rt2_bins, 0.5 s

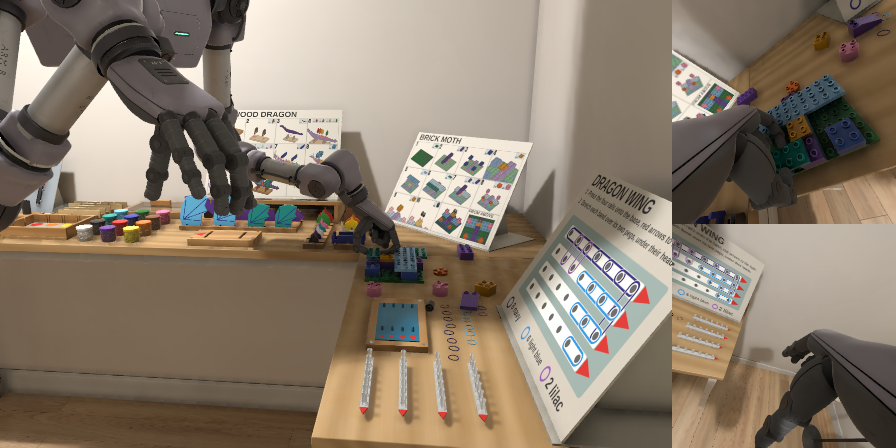R 451 -330 307, 0 0 -100, 100 0 0, 96, tips 15 -12 123, 26 105 124, 5 106 125, -16 106 122, -40 102 103. L 326 383 22, -11 -5 -99, -84 -54 12, 15, tips 14 -25 107, 23 -65 107, 5 -45 63, -12 -43 56, -28 -41 51. Base. Camera 839 -745 414, -46 85 -25, 88 48 -1

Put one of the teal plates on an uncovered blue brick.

0 128 128 128 128 128 128 0 128 128 128 128 128 128 128 128 128 128 128 128 128 128 128 128 127 131 135 118 129 196 128 132 129 128 123 128 128 128 128 128 128 128 128 128 128 128 128 128
